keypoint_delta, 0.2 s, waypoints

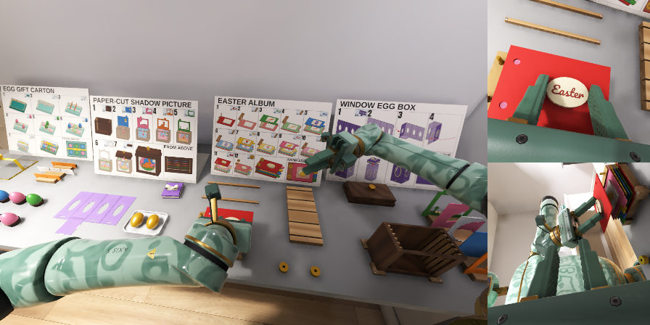R 169 308 366, -90 12 -41, 6 98 17, 24. L -31 406 264, 10 70 71, 99 -1 -14, 46. Base. Head -22 39. Camera 507, 0 63 78, 100 0 0

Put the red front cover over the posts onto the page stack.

R499499499500500500500500501 L500502500490500502510500498 B500500500 E504499
